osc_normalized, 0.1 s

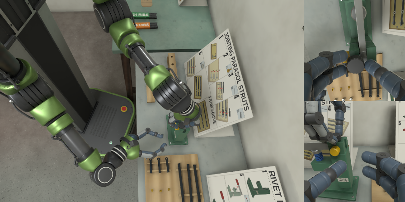R 476 -191 177, 86 49 -17, 50 -87 0, 20, tips 0 -19 145, 12 18 146, -12 18 146. L 534 -109 196, 2 -3 -100, 99 13 1, 24, tips 0 23 146, 12 -18 146, -12 -18 146. Base. Camera 469 -384 927, -9 41 -91, 96 29 4

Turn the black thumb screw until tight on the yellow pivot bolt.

[0.000, 0.000, 0.000, 0.000, 0.000, 0.000, 0.67, 0.000, 0.000, 0.000, 0.000, 0.000, 0.000, 0.000, 0.000, 0.000, -0.002, -0.001, -0.001, -0.010, 0.005, 0.316, 0.60, 0.000, 0.000, 0.000, 0.000, -0.008, 0.000, 0.000, -0.007, 0.000, 0.000, 0.000, 0.000]
